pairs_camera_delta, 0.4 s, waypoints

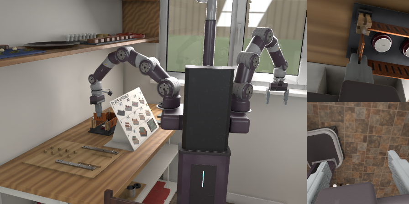R 739 1 1923, -2 97 26, 100 4 -8, 94. L -335 76 1980, 8 97 21, 38 -23 90, 2. Base. Camera 717, 2 -97 -26

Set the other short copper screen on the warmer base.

R: position x=+0 y=+0 z=+0 rotation rx=+0.1 ry=+0.0 rz=+0.0 | L: position x=+4 y=+9 z=+1 rotation rx=+2.1 ry=-1.3 rz=+4.4 grip=-2 | base forward=+0 left=+0 turn_left=+0.0
